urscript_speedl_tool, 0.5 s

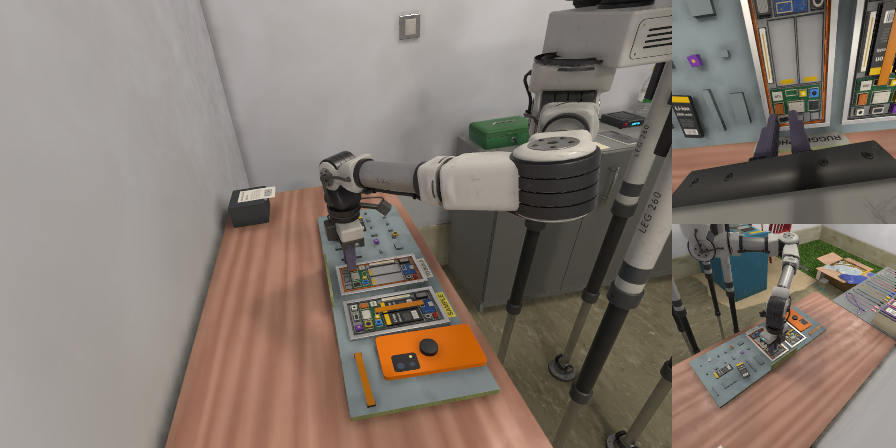R -22 493 626, 0 100 0, 24 0 -97, 15. Base. Camera 544, -6 53 85, 99 11 0

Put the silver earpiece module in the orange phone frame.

speedl(in_tool([-0.022, 0.032, 0.014, 0.00, 0.00, 0.13]), a=5)
rq_move(230)
set_base([0.000, 0.000, 0.000])
